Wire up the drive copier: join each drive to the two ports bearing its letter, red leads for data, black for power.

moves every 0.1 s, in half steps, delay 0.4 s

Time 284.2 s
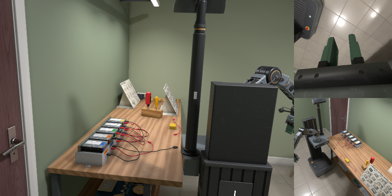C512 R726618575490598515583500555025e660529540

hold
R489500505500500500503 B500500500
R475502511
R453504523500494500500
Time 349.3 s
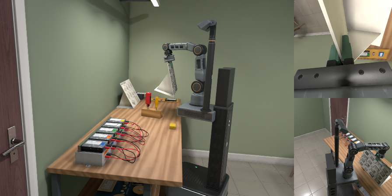C512 R559538788523597496405523519003e617496742

R467496386500504500500
R465500385
R464500387498504500500
R464502387498504500500
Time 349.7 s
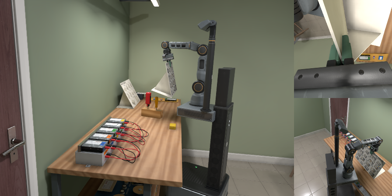C512 R553536763522597496405523522003e622496739

R464502387498504500500
R462504387498504500500
R461508387498504500500
R460512389500504500500
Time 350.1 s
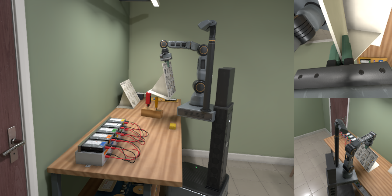C512 R546535739522597495406523525003e619496740

R458516389
R456526392498504498500
R453538396
R450556412497504494500
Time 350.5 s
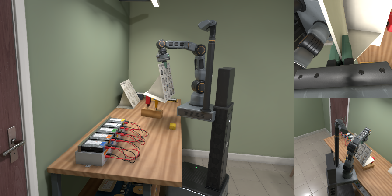C512 R539537714522597494407523528003e609497738

R448572430497504490500
R452586462496502485500
R459596489494502483500
R469588505494504481500
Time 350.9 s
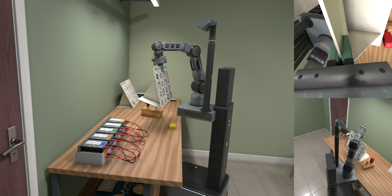C512 R529545693524597492408525530003e595501729

R477576507496502483500
R483556506497500488500
R489540505497500492500
R494530503497502494500
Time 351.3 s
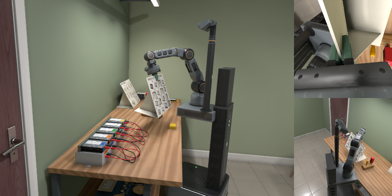C512 R520564688536593488412538530003e581508725

R496524502
R498512502
R500502502500500498500
hold
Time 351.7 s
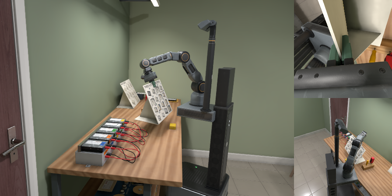C512 R517574689542590485415545529003e575512724

hold
R500502500
R498506500498500498500
R498514502
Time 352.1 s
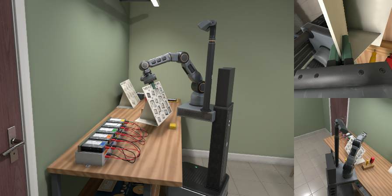C512 R517576689543589485416545530003e574513724

R496520502498500496500
R494528501498500496500
R492536503499500494500
R494546503499502494500
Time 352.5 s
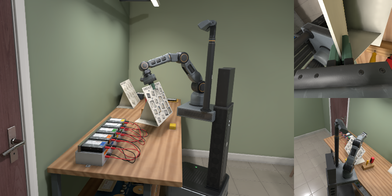C512 R517578689543589484416546529003e573514724

R496548502498502496500
R500546502
R502542502
R500532500
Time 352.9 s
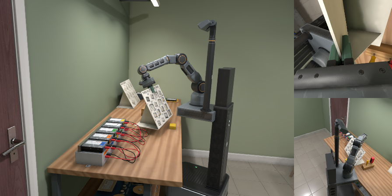C512 R515586690547587483418549529003e569517723

R500524500
R500516500
R500508500
R500504502500500498500
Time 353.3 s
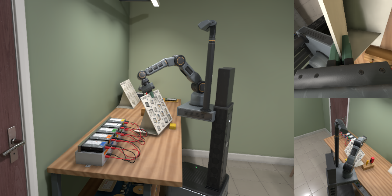C512 R515595690547587483418550530003e566520722

hold
hold
R502504500500500498529
hold
hold
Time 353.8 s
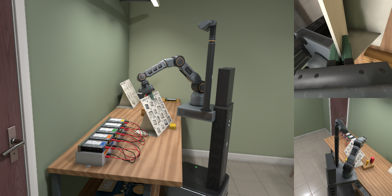C512 R515598690547587483418550529003e566521722

hold
hold
hold
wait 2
R500496502
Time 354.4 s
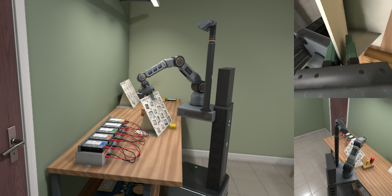C512 R515598690547586483419550529023e565521722

R498490502
R494478501502500502500
R490462503503500506500
R487446505505500513500
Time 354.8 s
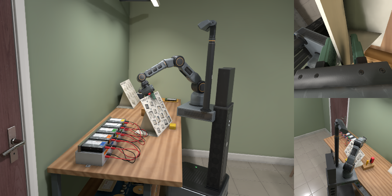C512 R515598690548586483419551529032e565521722

R485436506506500519500
R489430505507500523500
R498428504511500527500
R514434500513500532500
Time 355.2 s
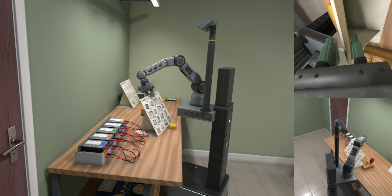C512 R513590690543589485416546530032e568519723

R537444496511500531500
R553456496511500529500
R561464495511500525500
R557472492508498521500
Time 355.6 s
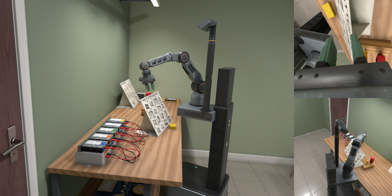C512 R513575691524597491409525533032e579510724

R551478494504498515500
R539484496503500508500
R527490497
R514494498
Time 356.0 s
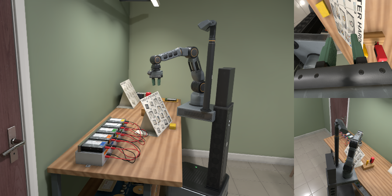C512 R525567690504600498406504534032e597501728

hold
hold
hold
hold
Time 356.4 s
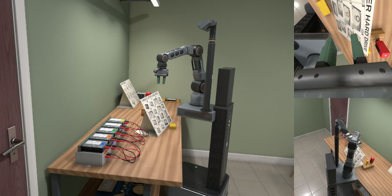C512 R531564689500600500406500534032e604499731

hold
hold
hold
hold
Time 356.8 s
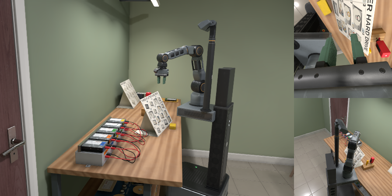C512 R531564689500600500406500534032e604499731

hold
hold
hold
hold
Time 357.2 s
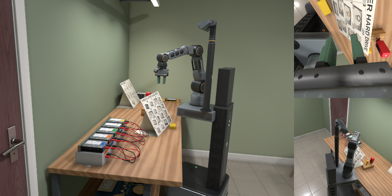C512 R531564689500600500406500534032e603499731

done
